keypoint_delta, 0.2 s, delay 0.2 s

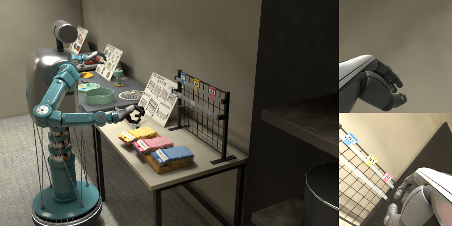R -141 743 1784, 79 57 21, 55 -82 14, 6, tips 18 32 107, 18 62 108, 6 43 74. L -505 675 2762, 75 58 33, -53 82 -23, 13, tips 15 -33 124, 22 -61 126, 4 -61 125. Base. Camera 1005, 0 37 93, 100 0 0

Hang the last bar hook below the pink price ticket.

R500500500503497501498504499t500499500i500500500m500500500 L500500500497504498502496500t500499500i500499500m500500500 B495477365
